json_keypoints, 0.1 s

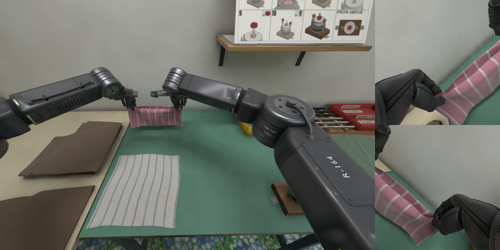R 668 50 131, 11 0 -99, 99 1 11, 0, tips 14 39 102, 17 51 104, 4 48 104, -10 46 102, -23 47 92. L 669 242 131, 11 0 -99, -99 -2 -11, 0, tips 13 -31 104, 16 -44 106, 3 -44 105, -11 -39 103, -23 -40 92. Base. Head 0 40. Camera 140 2 476, 76 0 -65, 0 -100 0
{"right": {"points": [654.8, 49.7, 250.6, 658.1, 49.9, 130.2, 677.9, 50.1, 132.4], "thumb": [13.7, 38.9, 101.8], "index": [17.3, 51.4, 104.3], "middle": [3.9, 47.6, 104.3], "ring": [-10.1, 45.7, 102.2], "little": [-22.7, 47.4, 91.9]}, "left": {"points": [655.6, 241.9, 250.7, 658.7, 241.9, 130.3, 678.8, 242.3, 132.5], "thumb": [13.4, -31.5, 104.0], "index": [16.5, -44.2, 106.0], "middle": [3.3, -44.4, 105.1], "ring": [-10.7, -38.9, 102.5], "little": [-22.8, -39.9, 91.7]}, "base": [0.0, 0.0, 0.000], "head": [0.000, 0.699]}

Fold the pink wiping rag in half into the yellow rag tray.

{"right": {"points": [640.2, 31.0, 276.6, 647.5, 31.1, 156.4, 667.3, 31.4, 159.3], "thumb": [14.8, 50.2, 96.6], "index": [16.9, 43.1, 101.5], "middle": [4.0, 43.4, 102.4], "ring": [-10.2, 45.6, 102.3], "little": [-22.6, 47.4, 91.9]}, "left": {"points": [641.2, 223.9, 275.9, 648.4, 223.9, 155.7, 668.2, 224.2, 158.5], "thumb": [15.4, -51.4, 95.8], "index": [16.4, -29.5, 99.8], "middle": [3.8, -38.4, 102.1], "ring": [-10.6, -39.3, 102.3], "little": [-22.7, -39.9, 91.7]}, "base": [0.0, 0.1, 0.000], "head": [-0.002, 0.699]}
